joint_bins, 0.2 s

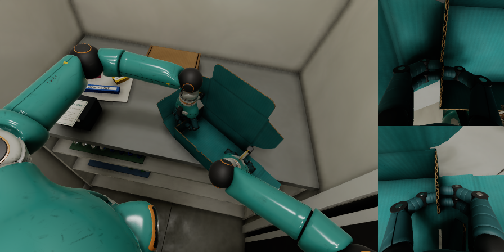R joints 92 47 -94 115 -146 79 18, 534 -102 15, 70 -6 -71, -9 -100 1, 0, tips 0 -10 129, 12 4 131, -12 5 129. L joints 87 51 -71 93 -93 88 -34, 495 146 32, -1 1 -100, -8 -100 -1, 0, tips 0 10 128, 12 -5 131, -12 -6 129. Torso joints 470. Base. Camera 156 -113 667, 45 32 -83, 66 -75 7

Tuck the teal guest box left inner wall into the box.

128 128 128 128 128 128 128 0 128 128 128 128 128 128 128 128 128 129 128 129 126 130 130 126 0 128 128 128 128 128 128 128 128 128 128 128 128 128
